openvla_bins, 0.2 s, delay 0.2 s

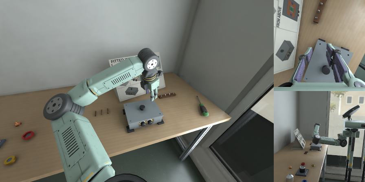R 81 21 575, 15 59 79, 60 59 -55, 44. Base. Head -16 37. Camera 491, 0 -79 -61

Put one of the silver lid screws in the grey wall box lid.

151 118 153 116 120 127 93 128 128 128 128 128
